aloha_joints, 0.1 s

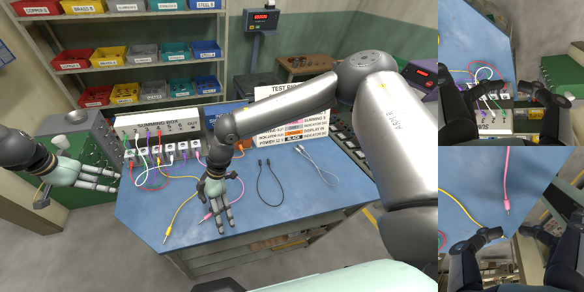R joints 103 23 -121 112 -48 17 -27, 396 -24 937, -25 24 -94, -88 -46 11, 24, tips 0 -22 129, 23 101 130, 0 20 131, -23 102 129. L joints 115 69 -112 120 -76 0 41, 491 342 1037, 21 -5 -98, 18 98 -1, 20, tips 0 20 129, 23 -103 129, 0 -18 130, -23 -102 129. Torso joints 787. Base. Camera 133 -14 1514, 68 -13 -72, -19 -98 0
[2.005, 1.196, -1.963, 2.094, -1.330, 0.004, 0.708, 0.16, 0.000, 0.020, 0.129, 0.023, -0.103, 0.129, 0.000, -0.018, 0.130, -0.023, -0.102, 0.129, 1.802, 0.400, -2.104, 1.961, -0.841, 0.297, -0.478, 0.19, 0.000, -0.022, 0.129, 0.023, 0.101, 0.130, 0.000, 0.020, 0.131, -0.023, 0.102, 0.129, 0.787, 0.000, 0.000, 0.000]

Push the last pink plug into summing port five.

[2.004, 1.195, -1.963, 2.093, -1.330, 0.004, 0.708, 0.16, 0.000, 0.020, 0.129, 0.023, -0.102, 0.130, 0.000, -0.018, 0.130, -0.023, -0.102, 0.129, 1.745, 0.380, -2.130, 1.931, -0.812, 0.270, -0.554, 0.19, 0.000, -0.022, 0.129, 0.023, 0.103, 0.130, 0.000, 0.020, 0.131, -0.023, 0.103, 0.129, 0.787, 0.000, 0.000, 0.000]
